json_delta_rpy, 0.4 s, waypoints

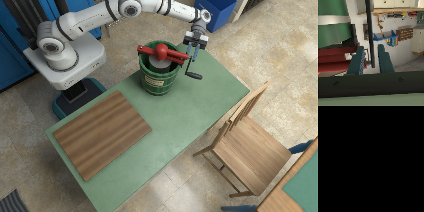R 566 412 262, 49 -85 -18, 87 49 0, 23. Base. Camera 863 -170 1054, -25 34 -91, 70 71 7

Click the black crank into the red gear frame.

{"arm": {"position": {"x": -15.8, "y": 27.9, "z": 5.8}, "grip": 0.38}, "base": {"forward": 0.2, "left": 0.0, "turn_left": 0.0}}
